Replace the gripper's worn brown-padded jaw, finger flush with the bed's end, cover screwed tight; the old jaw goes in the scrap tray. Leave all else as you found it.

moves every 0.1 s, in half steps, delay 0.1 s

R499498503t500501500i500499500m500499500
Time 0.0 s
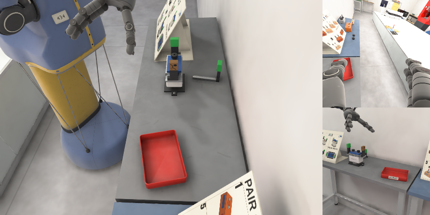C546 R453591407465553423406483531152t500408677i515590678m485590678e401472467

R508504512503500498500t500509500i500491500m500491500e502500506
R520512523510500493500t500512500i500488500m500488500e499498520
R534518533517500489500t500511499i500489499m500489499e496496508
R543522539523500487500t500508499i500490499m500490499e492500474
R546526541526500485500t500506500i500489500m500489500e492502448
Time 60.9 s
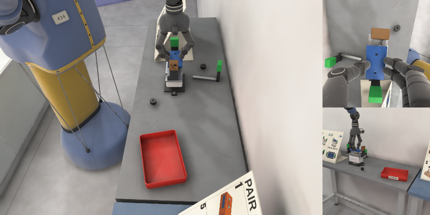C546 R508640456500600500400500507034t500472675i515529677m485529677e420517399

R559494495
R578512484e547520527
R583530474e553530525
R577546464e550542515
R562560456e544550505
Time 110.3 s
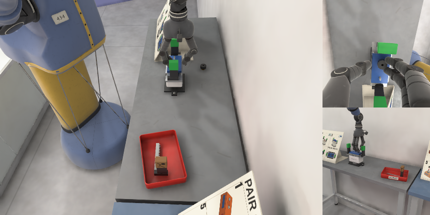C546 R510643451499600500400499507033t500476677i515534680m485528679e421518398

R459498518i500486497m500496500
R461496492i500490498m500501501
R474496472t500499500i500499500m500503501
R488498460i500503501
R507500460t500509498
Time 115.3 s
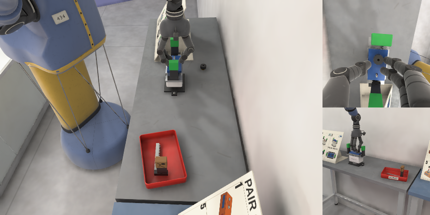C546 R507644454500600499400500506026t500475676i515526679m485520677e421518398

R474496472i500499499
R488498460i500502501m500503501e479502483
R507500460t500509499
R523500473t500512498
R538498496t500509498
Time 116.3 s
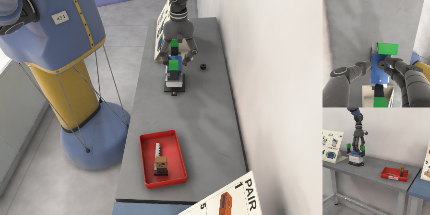C546 R510644451499600500400499506033t500475676i515534680m485528679e421519398

R459498515i500488497m500496499e478492486
R461496492m500502500
R473498470i500499500
R490500459m500503501
R507500460t500509498i500502500
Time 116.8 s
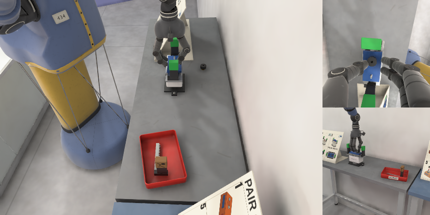C546 R503643452501600500400501506033t500467678i515522678m485523678e416517395

R519500471t500511497i500501500
R517498489t500508498
Rt500501500
Rt500498501
hold
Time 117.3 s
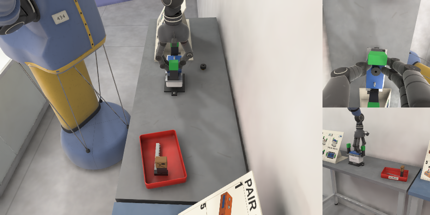C546 R506644445500600500400500506025t500476676i515524678m485524678e416518393

R502498503
R521498510
R538498521
R532498534m500496499
R514500543m500488497
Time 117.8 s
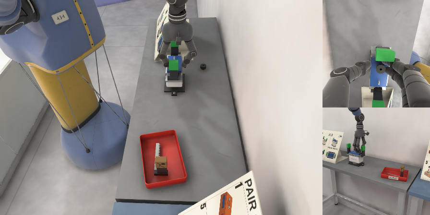C546 R510644448500600500400500506033t500475677i515524678m485536680e419519396

R489498541m500484497e506498508
R469498537i500491498m500486497e491494497
R461498517i500488497m500497499
R463498491m500502500
R475498469i500499500m500504501
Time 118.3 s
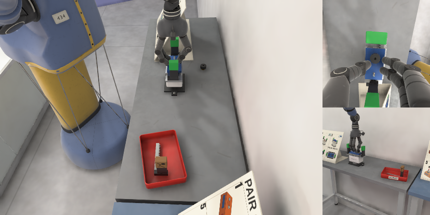C546 R505644454500600499400500506025t500474677i515523677m485521677e420517397

R490498459
R507500460t500509498i500502501
R523500473t500512497
R538498496t500509498
R545498518t500501500e537504531
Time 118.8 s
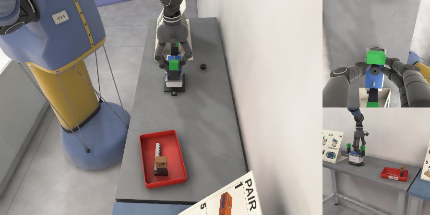C546 R506644445500600500400500506025t500476676i515524678m485524678e416519393

R532498534t500498501
R514498543m500488498
R489498541t500498500m500484497
R469498537i500491498m500485497
R459498515i500488497m500496499
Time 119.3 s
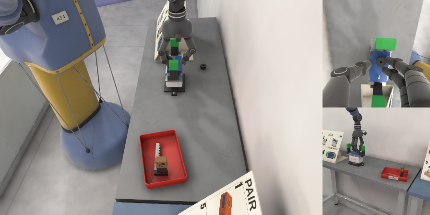C546 R509644453500600500400500506030t500475677i515531680m485523678e421518398

R461496492m500502500
R474496472i500499500m500504501
R490500459i500502501
R507500460t500510498e496504493
R523500473t500512498e512502507
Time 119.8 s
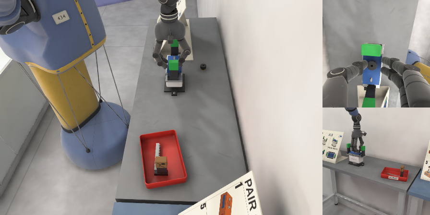C546 R503644448501600500400501506034t500467678i515523678m485523678e415518393

R539498498t500509498
R545498518t500501500
R535498534t500498500
R514500543m500488498
R489500541m500484496
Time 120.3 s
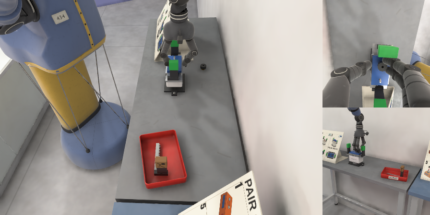C546 R511644449499600500400499506034t500476676i515529679m485535680e421519397

R469498537i500490497m500486496
R459498515i500488497m500497499
R461496492i500492498m500502501
R474496472i500499500e471498478
R488498460i500502501
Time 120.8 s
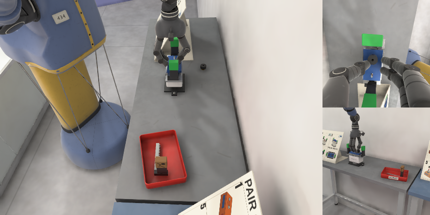C546 R503644453501600500400501506030t500469677i515522677m485522677e418518395

R507500460t500509499
R523500470t500512498m500501500
R538500496t500509498
R545498518t500501499
R534498533t500498500
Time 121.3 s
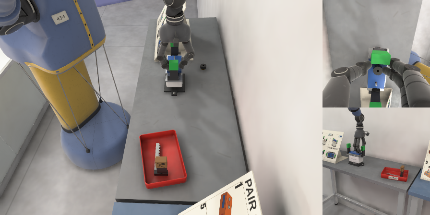C546 R508644446500600500400500506028t500477676i515524678m485531679e418519394

R514500543m500488498
R489500541m500484497
R469498537i500490497m500486497e491494497
R459498515i500488497m500497499
R461496492i500492498m500502501
